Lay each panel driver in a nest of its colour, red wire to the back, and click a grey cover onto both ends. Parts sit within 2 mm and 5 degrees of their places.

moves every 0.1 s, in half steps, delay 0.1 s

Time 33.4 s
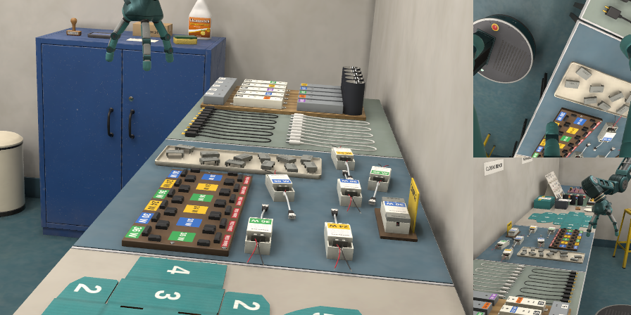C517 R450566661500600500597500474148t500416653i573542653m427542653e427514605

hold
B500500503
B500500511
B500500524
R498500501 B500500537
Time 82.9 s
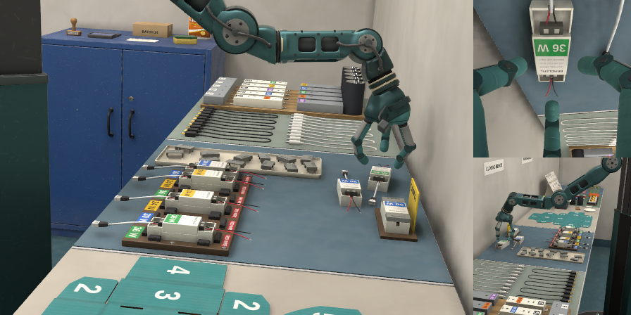C517 R588603606507596526429486569062t500461653i534520652m466520652e506539602

hold
R500512500
R501524502
R501528502
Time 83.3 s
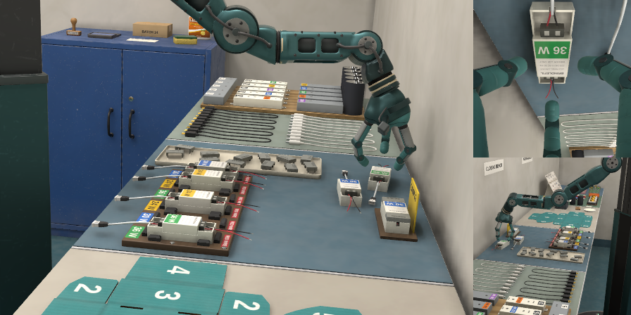C517 R588604606507596526429486569062t500461653i534520652m466520652e506539602

R500524500t500503500i498499500m502499500
R497518500t500509500i493496500m507496500
R500510500t500505500i496497500m504498500
R500504500t500504499i494497499m506497499
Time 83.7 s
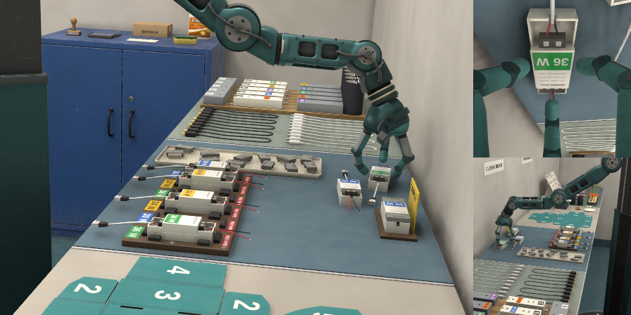C517 R588609606507596527429486569054t500466653i531518652m469518652e507538602

Rt500507498i490494497m510494497
Rt500509497i488493496m512493496
hold
R500500500t500509498i490494497m506497499
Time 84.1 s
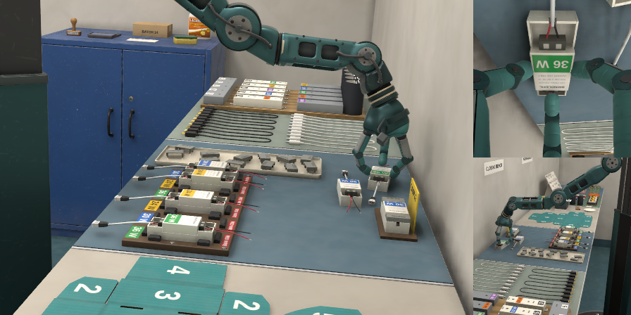C517 R588609606507596526429486569040t500469652i526515651m479512649e507538602

hold
hold
hold
hold
R500490500e500492500
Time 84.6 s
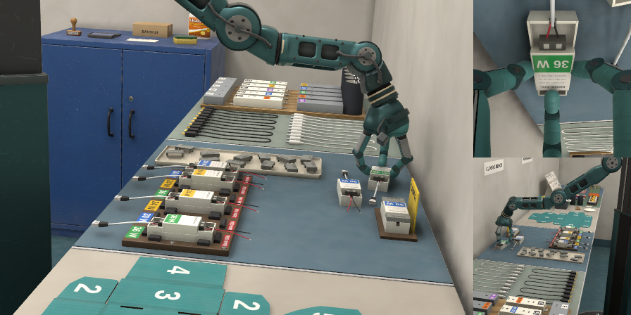C517 R588609606507596526429486569037t500470652i527515652m483510649e507538602

R500474500e497476500
R500456500e497464500
R498446501e497460500
R497448500e497460500
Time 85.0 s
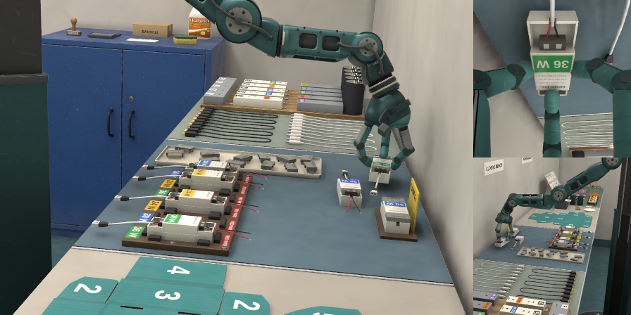C517 R588601606507596526429486569037t500470652i527515652m483510649e507532602

R500458500e500456500
R500472500e504454499
hold
hold
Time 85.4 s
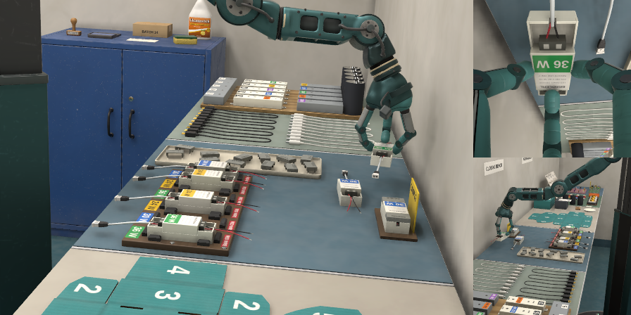C517 R588595606507596526429486569037t500470652i527515652m483510649e507525602

hold
hold
hold
R499488498500502500500
R495478496500504500500
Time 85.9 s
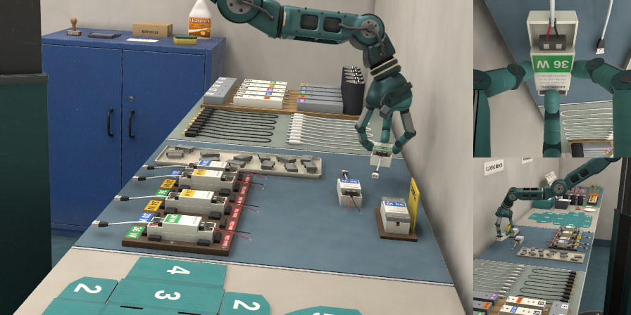C517 R588595606507596526429486569037t500470652i527515652m483510649e507525603

R483474491500508500500
R466480483498514501500
R446484473500522503500
R430486466500528503500
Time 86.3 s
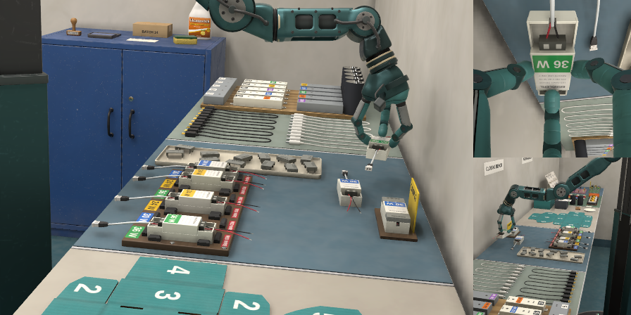C517 R585591604508596526433486573037t500470652i527515652m483510649e502530602

R414488458501534502500
R406492451501538502500
R399494449501540502500
R399496449500542500500
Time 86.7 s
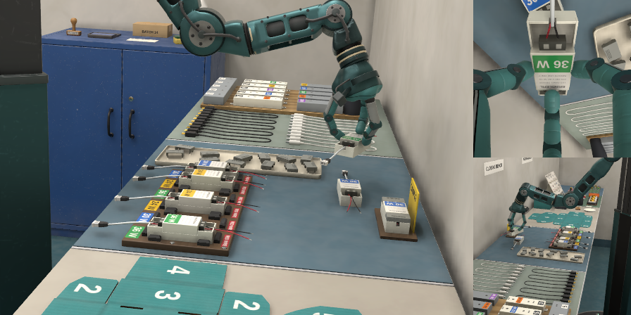C517 R569589596513596524452485586037t500470652i527515652m483510649e488543600

R398500447500544500500
R395504447502544499500
R394504445502544499500
R394506445500546500500
